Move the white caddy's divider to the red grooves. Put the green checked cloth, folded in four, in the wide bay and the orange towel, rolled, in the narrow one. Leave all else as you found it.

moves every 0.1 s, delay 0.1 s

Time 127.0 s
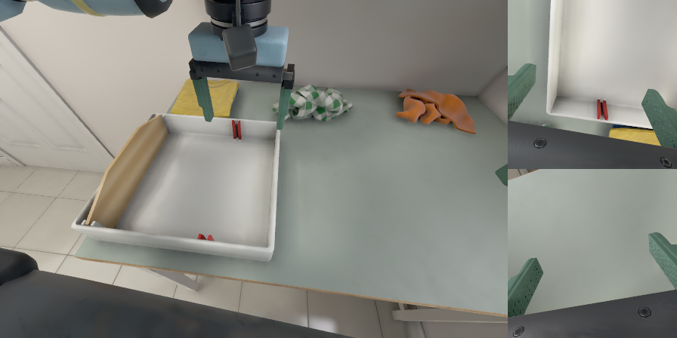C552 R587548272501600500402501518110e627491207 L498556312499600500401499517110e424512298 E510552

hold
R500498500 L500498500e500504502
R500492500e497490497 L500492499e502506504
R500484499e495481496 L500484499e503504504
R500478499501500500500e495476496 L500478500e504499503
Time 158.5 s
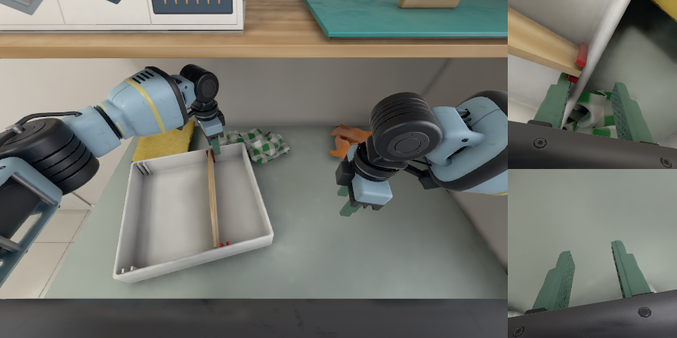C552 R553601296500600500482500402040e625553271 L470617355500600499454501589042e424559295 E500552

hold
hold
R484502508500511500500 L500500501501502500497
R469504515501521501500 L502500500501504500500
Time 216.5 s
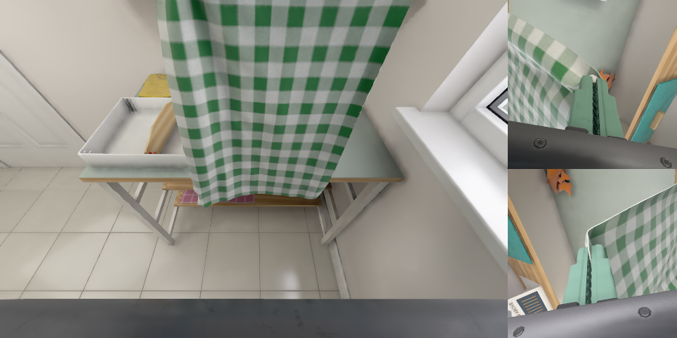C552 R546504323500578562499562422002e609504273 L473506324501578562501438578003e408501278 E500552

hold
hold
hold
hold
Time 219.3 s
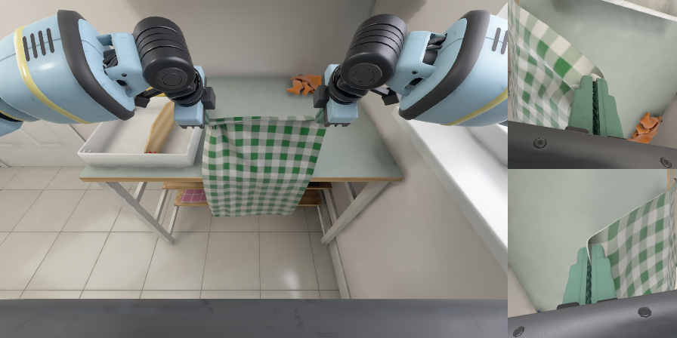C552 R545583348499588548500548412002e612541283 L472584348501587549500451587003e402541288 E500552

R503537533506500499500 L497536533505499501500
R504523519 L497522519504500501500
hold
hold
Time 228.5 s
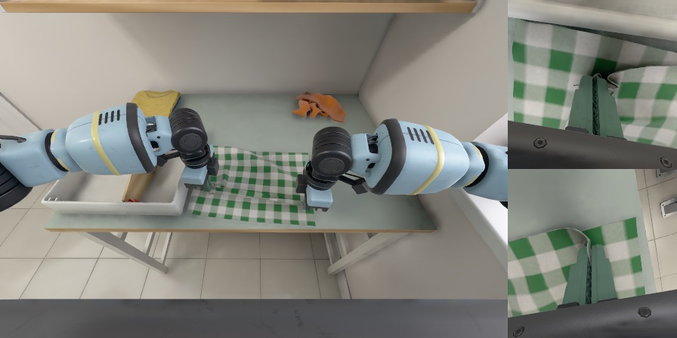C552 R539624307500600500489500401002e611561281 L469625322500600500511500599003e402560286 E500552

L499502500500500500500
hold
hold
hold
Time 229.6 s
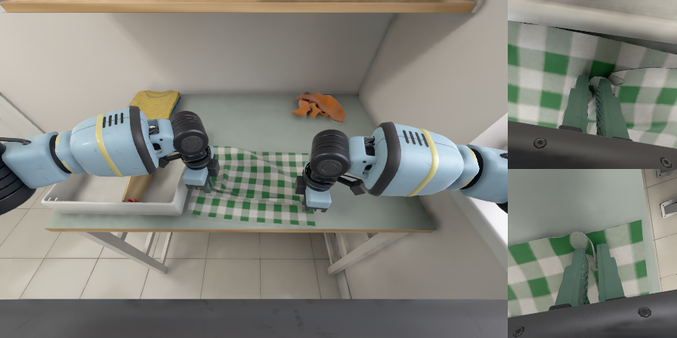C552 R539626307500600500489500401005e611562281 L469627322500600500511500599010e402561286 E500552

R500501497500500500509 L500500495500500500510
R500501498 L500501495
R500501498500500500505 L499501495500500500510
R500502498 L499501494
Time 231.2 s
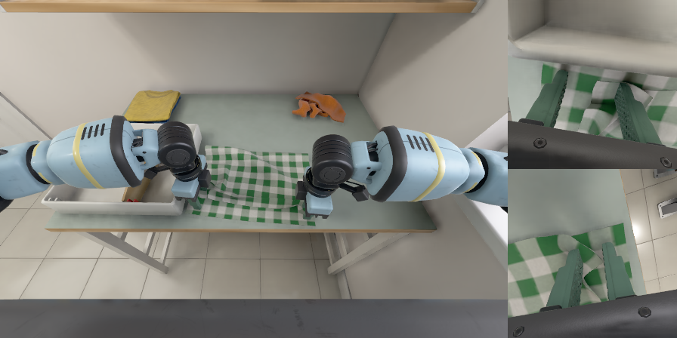C552 R539625302500600500489500401022e612562280 L464627314500600501511499599050e395561282 E500552

R499497489500500500506 L496495481499500500497
R499493493 L501491485
R499488499500500500512 L505486492500500500493
R500482506 L512479501
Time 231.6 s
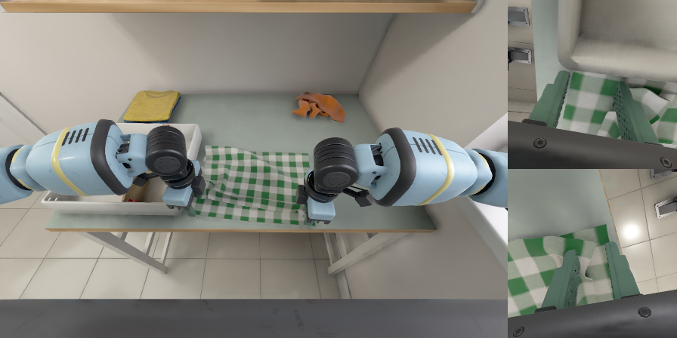C552 R538622299500600500489500401041e613561280 L463623307500600500511500599040e391560280 E500552

R501478512 L516476508
R501485509 L511484507
R501495503
hold
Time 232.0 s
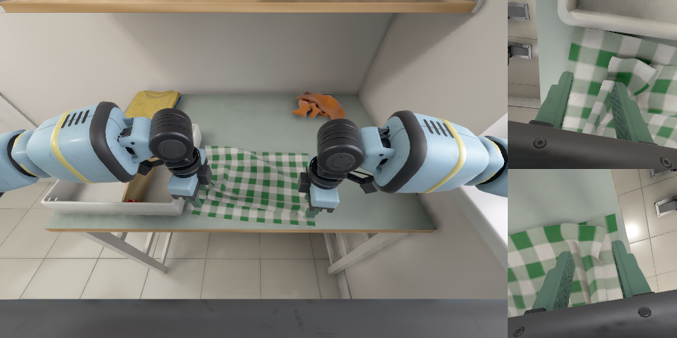C552 R538616302500600500490500401040e613558281 L467616309500600500511500599040e395557283 E500552

L500500500
R500501500500500500489 L500501501500500500489
R500503501 L499504507
R500506503500500500480 L497507513500500500484e503499502
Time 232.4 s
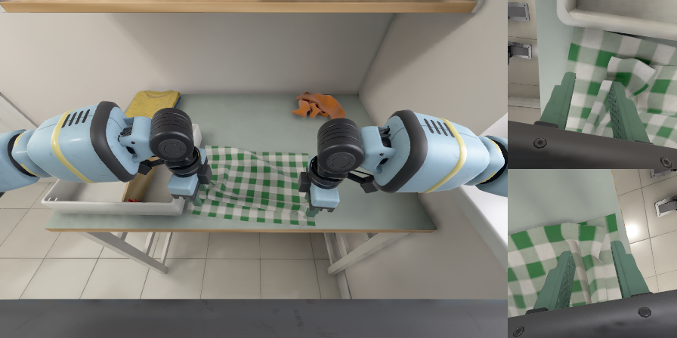C552 R538616302500600500489500401031e613558281 L467616310500600500511500599029e395557283 E500552

R500508503 L497508515
R501508503500500500492 L497508516500500500491
R501509503 L497510514
R501511502 L497512512
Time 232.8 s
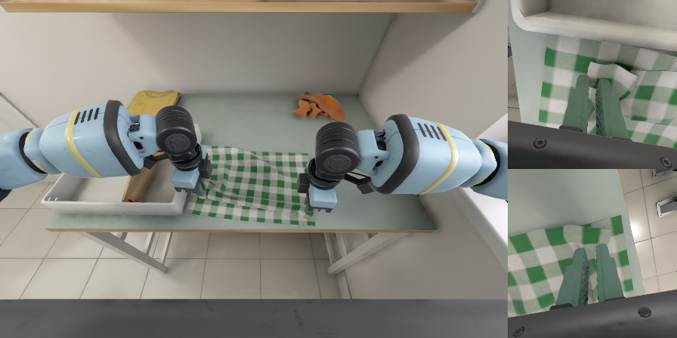C552 R539619304500600500489500401010e612559281 L466620317500600500511500599010e397558284 E500552

R500514501 L498515507
R500516500 L500517502
R500511500e499502500 L501511500
R500504500500500500503 L500503500500500500503
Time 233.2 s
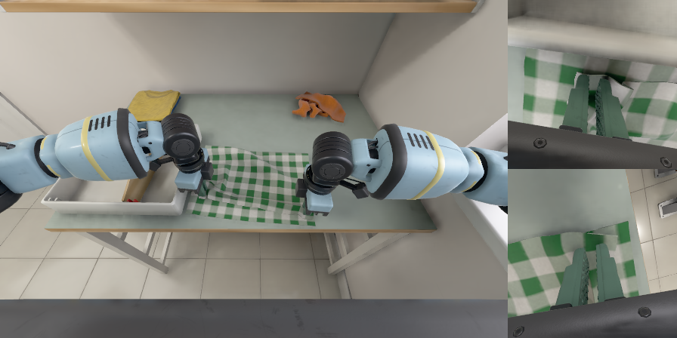C552 R539626304500600500490500401010e612562280 L465626319500600500511500599010e398561284 E500552

R500499500500500500503 L499500500500500500497
R500500499500500500497 L499500500500500500495
L500500500
R500500500
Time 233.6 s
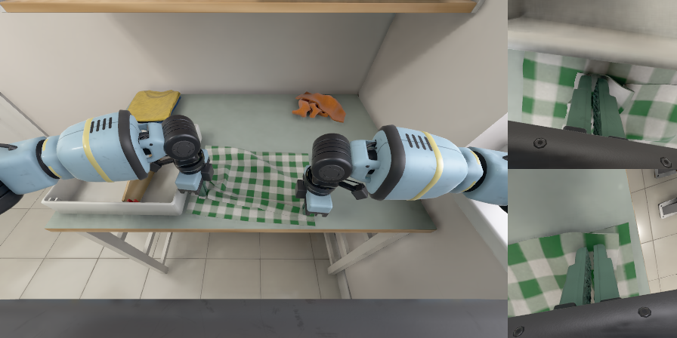C552 R539626304500600500489500401006e612562281 L465627319500600500511500599005e398561284 E500552

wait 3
R500502500 L500502500
R500503500 L500503500
R500503500 L500503500
R501502500 L499502498
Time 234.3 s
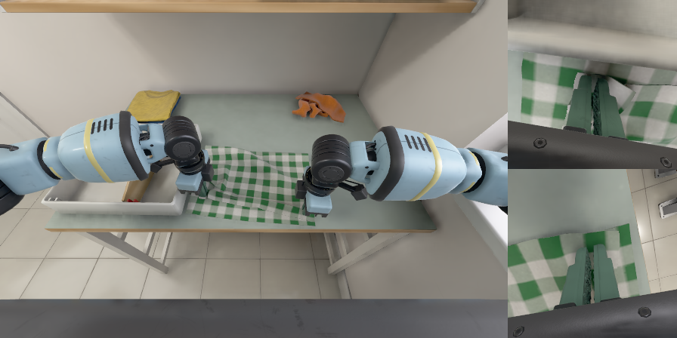C552 R539626304500600500489500401006e612562281 L465627319500600500511500599005e398562284 E500552

R502502499 L497503495
R502502498 L495502492
R503501497 L494502490
R503501496 L494502490
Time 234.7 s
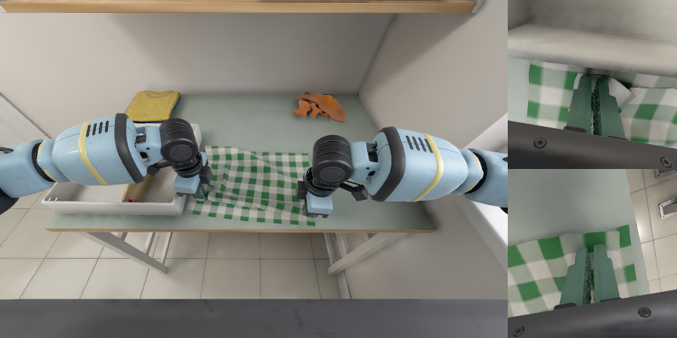C552 R539626304499600500490500401006e612562280 L464627317500600500511500599005e396562283 E500552

R503502497 L494502490
R503502497 L494502491
R503501497 L494502491
R503501497 L494502490
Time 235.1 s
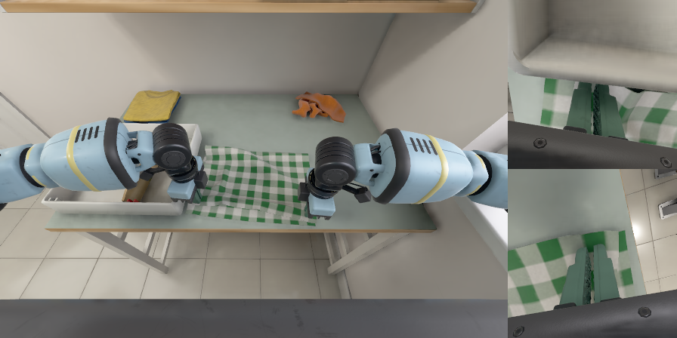C552 R540626302499600500489500401006e613562279 L462627314500600501511499599005e393562281 E500552

R503501497 L495502490
R503501498 L495502492
hold
R501502499
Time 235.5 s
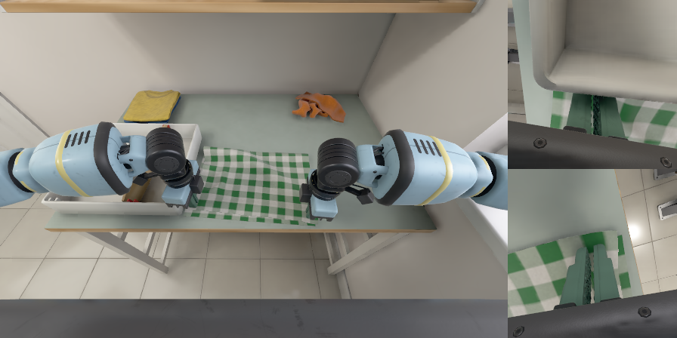C552 R541626302499600500489500401006e614562279 L460627310500600501511499599005e391562279 E500552

hold
hold
R500487500500501499518 L504488499500499500519
R499474503500503499526 L510475498500497500526
R492474512500510500500 L516474497501491499500
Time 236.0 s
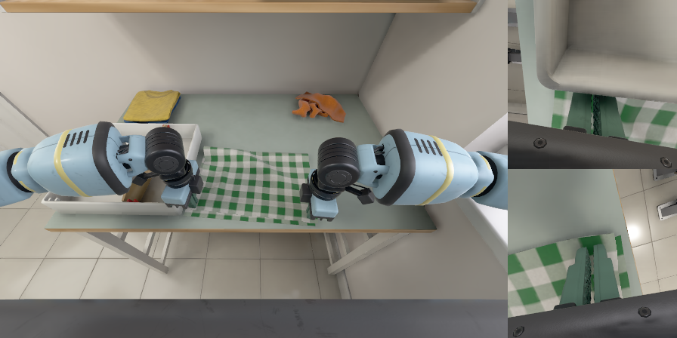C552 R541623302500600500488500401014e614560279 L461624310501600501510499600014e391560280 E500552

R486484521500517501512 L519484496501483498511
R480493529500524501500 L522492495502476497500
R477497535501529500500 L524497493502471497500e513503508
R475499537501530500500 L525498493502470497500
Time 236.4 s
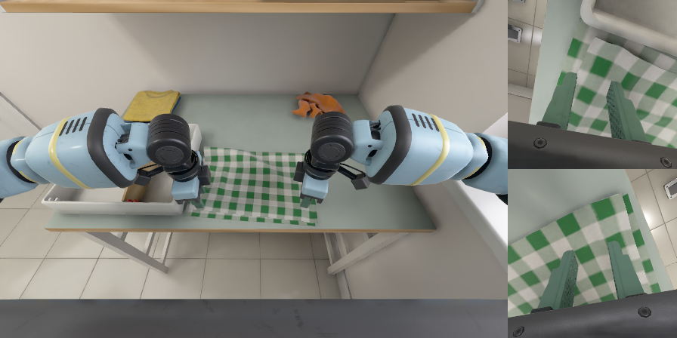C552 R536617310499600500465500406033e608559283 L469617308503600503486497599033e394560282 E500552

R475498537501530501503e468499515 L525498493503470496503
R476499536501530501500e467498514 L525499493503469496500
R476499537502530501500e466499512 L525498493502469496500
R476500537502531501500e463500511 L525499493502469496500
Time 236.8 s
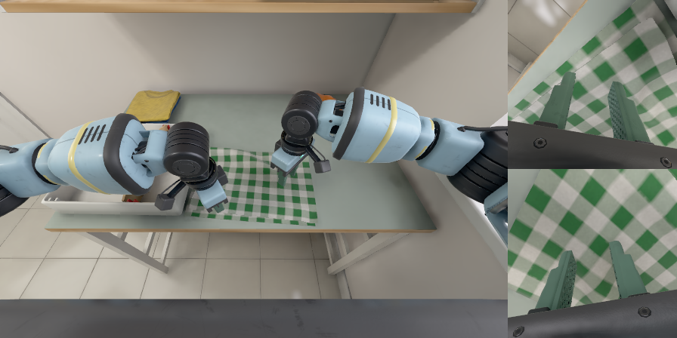C552 R523616328499600501423500436036e590559292 L481617305505599510438495579036e404563287 E500552

R476499537501531501503 L524498494503469496503
R476499537501530500500 L524498493503469496500
R476499536502529500500 L524498493502470497500
R478500534502527501500 L522499493502472497500
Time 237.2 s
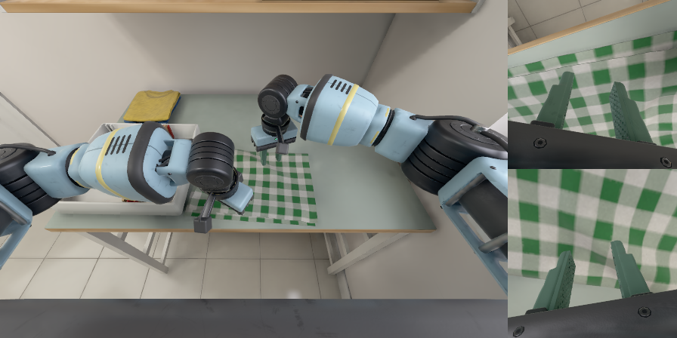C552 R514616343499600502404500472039e576559295 L491616302505599516412497547039e411567289 E500552

R480499532502526501500 L520499494502474497500
R486499523501519500500 L515499496502481497500e517504504
R493500511501509500500 L507499498
R499500503
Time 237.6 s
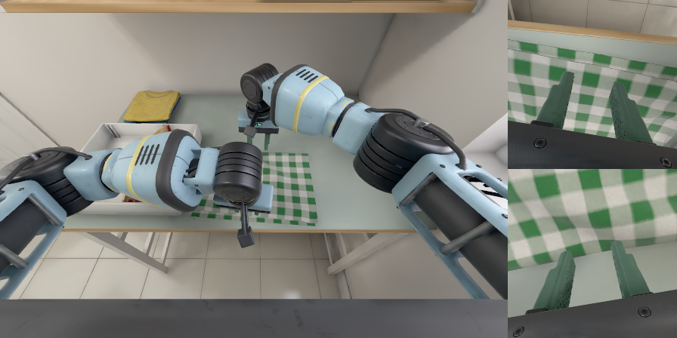C552 R506615356500600504400499509039e556557295 L499615300502598520401500512039e421570291 E500552

L501500500500500500500
hold
hold
L499500500
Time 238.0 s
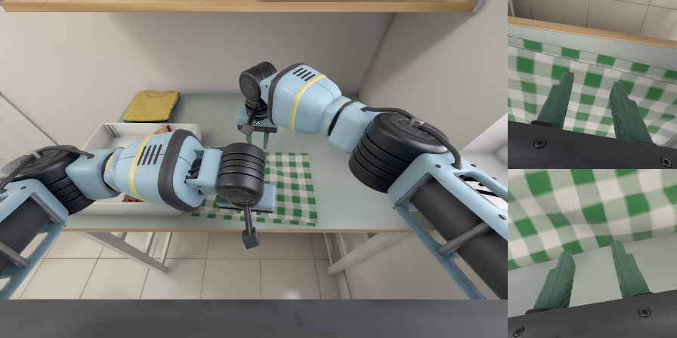C552 R505615356500600504401499511039e555557295 L500615300502598520401500510039e422569291 E500552

hold
L499500500
L499500501
hold
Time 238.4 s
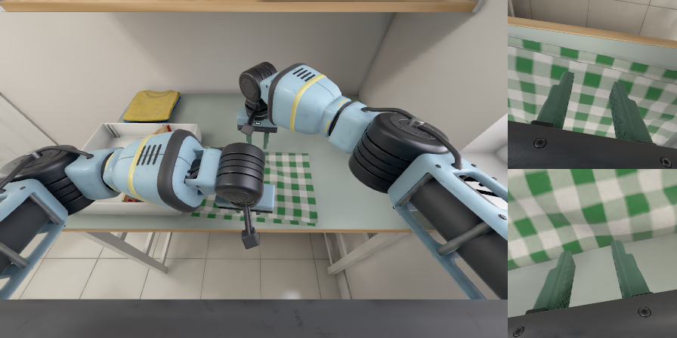C552 R505615356500600505401499511039e555557295 L499615300502598520401500510039e422569291 E500552

L500500500
hold
R500502500500499500505 L500502500500500500506
R499512501 L502513503500499500500
R498523502501498499500 L503524506500498500500
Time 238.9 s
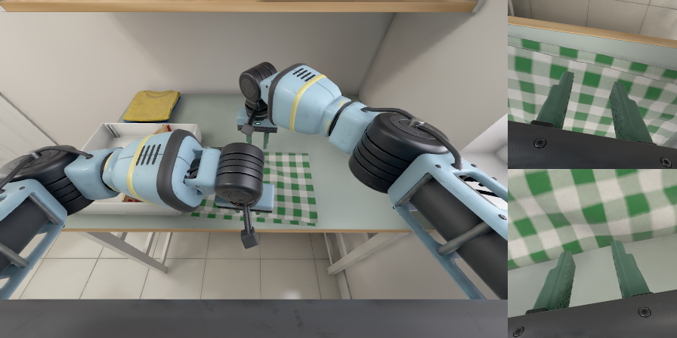C552 R505615356499600505401499510043e555557295 L499615300503598520401500510044e421570291 E500552

R498525502 L502525504
R499520501 L501520501
R500511500 L500512500
hold
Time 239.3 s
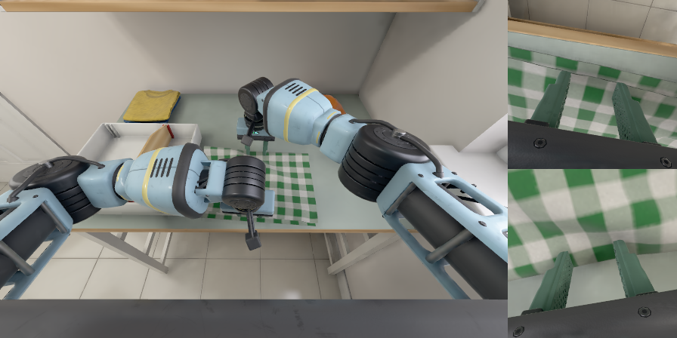C552 R505624357500600505400500509044e552562293 L500625301502598520400500508045e422575289 E500552

hold
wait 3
L501499500
hold
L501500500
